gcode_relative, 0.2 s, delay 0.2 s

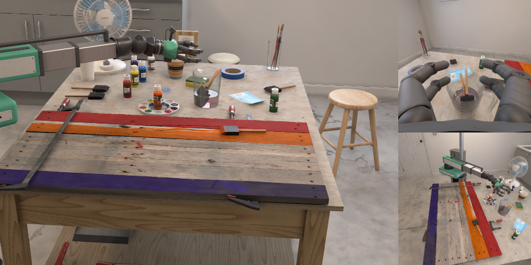R 271 932 227, 46 87 -17, 88 -47 0, 56, tips 18 -35 137, 18 37 140, -18 38 140, -18 -37 140. Camera 1855 -496 874, -67 61 -42, 67 75 3

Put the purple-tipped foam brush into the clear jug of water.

G91 G1 X-3.5 Y-6.6 Z0.0 A0.0 B0.0 C0.0 S99.2
